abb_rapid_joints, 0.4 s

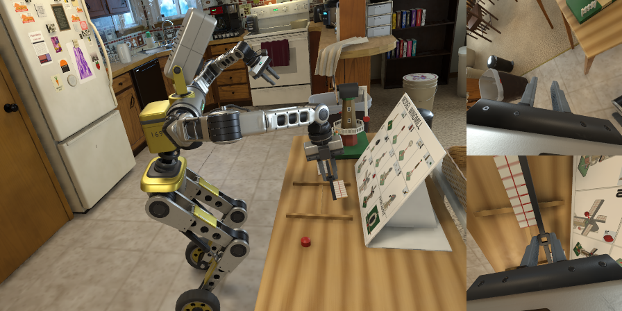R joints 116 54 -123 89 -83 75 -50, 513 -350 71, 15 -9 -98, 98 -15 16, 23. L joints 115 77 -84 127 82 -85 -6, 431 300 235, 65 0 -76, -63 -56 -53, 28. Torso joints 255. Base. Camera 291 -1251 624, -7 90 -43, 99 0 -16
T_ROB_R: MoveAbsJ [116.3,53.7,-122.9,88.7,-83.4,74.9,-49.9], vmax, fine, tool0;
T_ROB_R: g_MoveTo 22.8;
T_ROB_L: MoveAbsJ [115.1,77.0,-84.1,127.0,82.1,-85.0,-6.0], vmax, fine, tool0;
T_ROB_L: g_MoveTo 27.8;
Set_torso [255.4];
Set_base [0.0,0.0,0.0];

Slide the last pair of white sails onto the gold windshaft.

T_ROB_R: MoveAbsJ [121.7,53.1,-122.0,104.0,-95.9,72.4,-43.8], vmax, fine, tool0;
T_ROB_R: g_MoveTo 11.8;
T_ROB_L: MoveAbsJ [115.1,77.1,-84.1,127.0,82.1,-84.9,-6.0], vmax, fine, tool0;
Set_base [0.1,-0.1,0.0];
